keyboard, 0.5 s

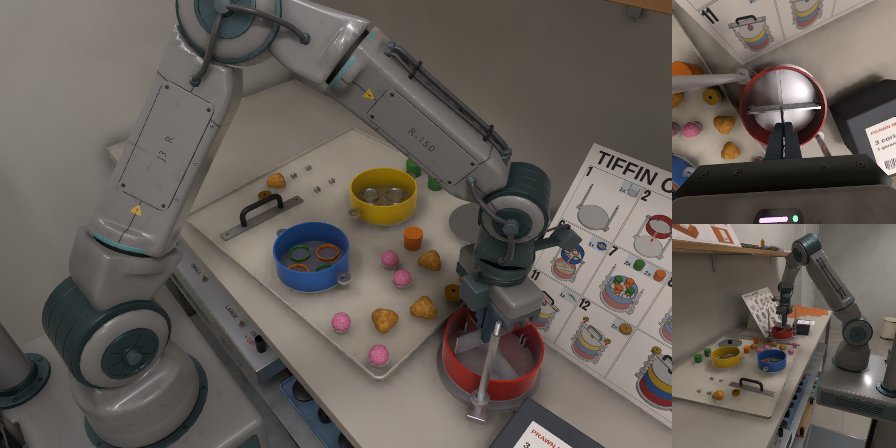R 178 570 440, 0 100 1, 38 1 -93, 2. Base. Camera 668, -3 64 77, 100 5 0

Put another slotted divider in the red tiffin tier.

> d1 f24 s2 i4 j2 x2
